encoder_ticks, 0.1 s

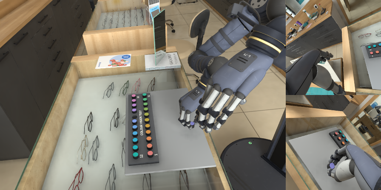R joints 40 25 -51 117 17 -98 57, 511 -86 858, 2 0 -100, 100 -2 2, 15, tips 15 31 124, 24 60 126, 6 61 125, -10 40 64, -21 39 58. L joints 93 30 -65 94 62 -97 56, 600 113 1116, 0 0 -100, -100 0 0, 96, tips 15 12 123, 21 -106 124, 4 -106 125, -13 -107 122, -28 -104 102. Torso joints 648. Base. Camera 886 356 1435, -32 -73 -61, -88 46 -9
2504,2337,1465,3380,2239,929,2695,15,15,31,124,24,60,126,6,61,125,-10,40,64,-21,39,58,3110,2387,1304,3117,2748,939,2685,96,15,12,123,21,-106,124,4,-106,125,-13,-107,122,-28,-104,102,648,0,0,2048

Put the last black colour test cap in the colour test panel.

2518,2365,1504,3349,2270,951,2671,0,16,36,123,23,58,125,6,59,124,-10,40,61,-21,39,56,3110,2386,1303,3116,2748,939,2685,96,15,12,123,21,-106,124,4,-106,125,-13,-107,122,-28,-104,102,648,0,0,2048
